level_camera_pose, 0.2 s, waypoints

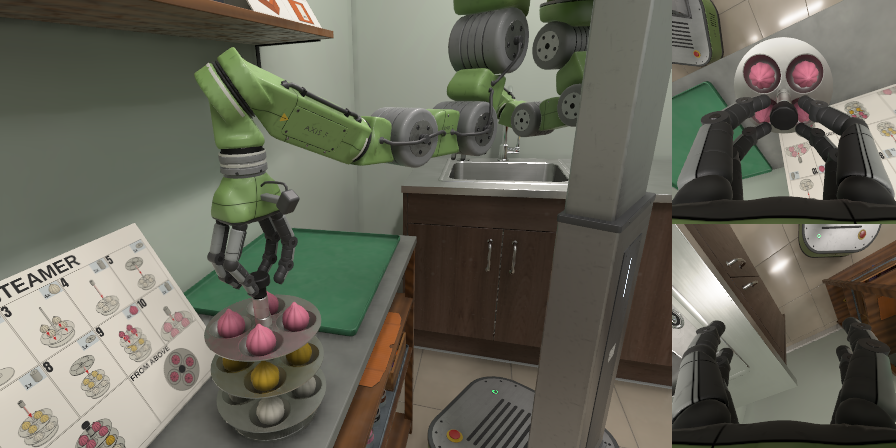R 465 278 1468, 0 100 0, -73 0 -68, 126, tips 18 -74 147, 18 74 147, -18 74 147, -18 -74 147. L -124 258 520, 0 100 0, -67 0 -75, 30, tips 19 23 146, 18 -23 147, -18 -23 147, -18 23 147. Base. Camera 490, -2 33 94, 100 5 0
R616570617500600500427500432126t500500500i500500500m500500500r500500500 L469564380500600500433500425030t500500500i500500500m500500500r500500500 B500500500

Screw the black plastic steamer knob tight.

R616569617500600500427500432126 L469564380500600500474500403030
